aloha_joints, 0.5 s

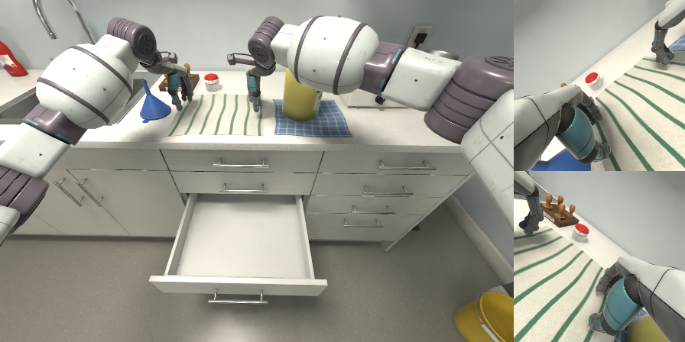R joints 121 22 -88 76 60 -66 51, 947 8 954, 1 0 -100, 99 13 1, 49, tips 21 23 153, 30 93 155, 6 93 154. L joints 97 37 -44 78 52 -77 16, 948 275 958, 0 0 -100, -98 18 -1, 50, tips 21 -23 153, 30 -93 154, 6 -93 154. Torso joints 366. Base. Head 0 46. Camera 237 0 1317, 69 0 -72, 0 -100 0
[1.687, 0.641, -0.766, 1.362, 0.903, -1.347, 0.272, 0.42, 0.021, -0.023, 0.153, 0.030, -0.093, 0.154, 0.006, -0.093, 0.154, 2.113, 0.391, -1.529, 1.319, 1.056, -1.159, 0.896, 0.42, 0.021, 0.023, 0.153, 0.030, 0.093, 0.155, 0.006, 0.093, 0.154, 0.366, 0.000, 0.000, 0.000, 0.001, 0.803]

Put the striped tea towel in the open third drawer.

[1.654, 0.644, -0.767, 1.369, 0.890, -1.320, 0.276, 0.42, 0.021, -0.022, 0.153, 0.029, -0.093, 0.154, 0.006, -0.093, 0.154, 2.082, 0.398, -1.534, 1.336, 1.024, -1.144, 0.918, 0.42, 0.021, 0.023, 0.153, 0.030, 0.093, 0.155, 0.006, 0.093, 0.154, 0.366, 0.000, 0.000, 0.000, 0.003, 0.802]
